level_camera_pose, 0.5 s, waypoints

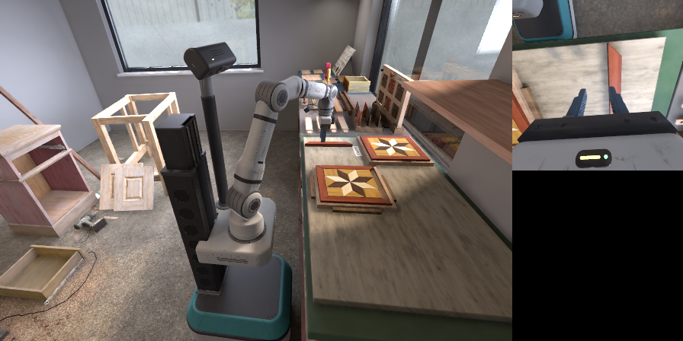R 303 542 1120, 0 100 -1, 13 1 99, 41. Base. Camera 630, -3 54 84, 100 5 0
R576636530500600499513501599041 B500500500

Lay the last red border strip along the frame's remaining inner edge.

R575638540500600500513500599041
